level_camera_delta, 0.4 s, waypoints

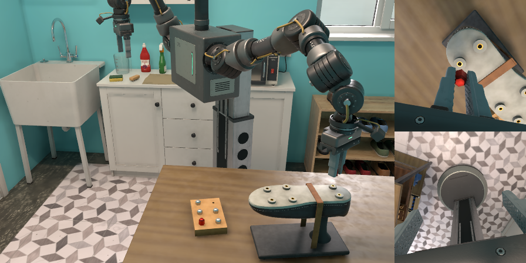R -310 327 1517, 0 100 0, -44 0 90, 110. L 363 505 836, 0 100 0, -80 0 -60, 15. Camera 726, -1 42 91, 100 1 0

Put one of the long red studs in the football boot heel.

R500500500500500500500 L500524500500488500495
